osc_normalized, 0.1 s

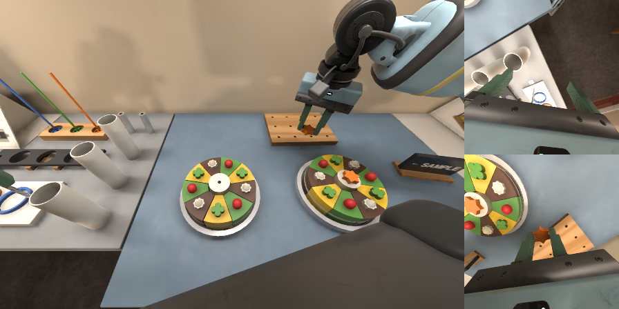R 461 -302 118, 1 0 -100, 70 71 1, 30. L 380 308 194, -1 0 -100, -58 81 0, 110. Base. Head -16 50. Camera 214 -22 382, 62 -18 -77, -28 -96 0

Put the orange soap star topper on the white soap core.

[-0.048, 0.180, 0.000, 0.000, 0.000, 0.000, 0.54, 0.000, 0.000, 0.000, 0.000, 0.000, 0.000, -1.00, 0.000, 0.000, 0.000, 0.000, 0.000]
